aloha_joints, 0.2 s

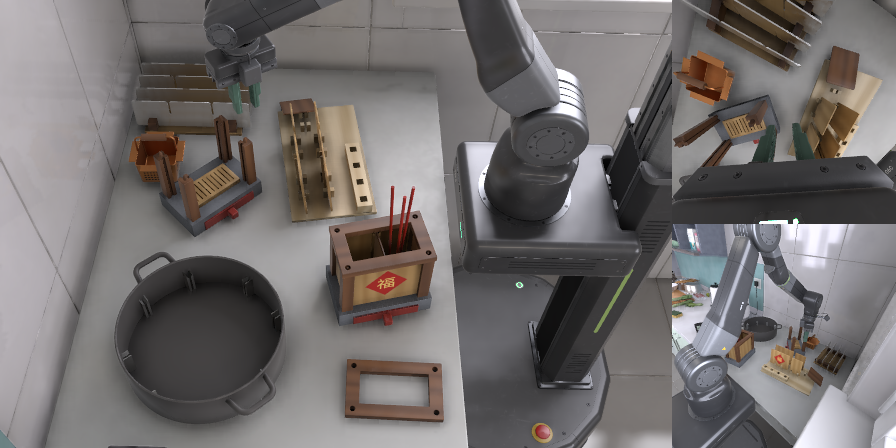R joints 5 38 83 0 59 53, 562 -109 965, 0 0 -100, -85 -53 0, 23. Torso joints 469. Camera 393 872 1893, 0 -61 -79, -100 -2 1
[0.084, 0.665, 1.451, -0.004, 1.025, 0.932, 0.21, 0.469]

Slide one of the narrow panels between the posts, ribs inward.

[0.128, 0.601, 1.571, -0.004, 0.970, 1.089, 0.21, 0.469]
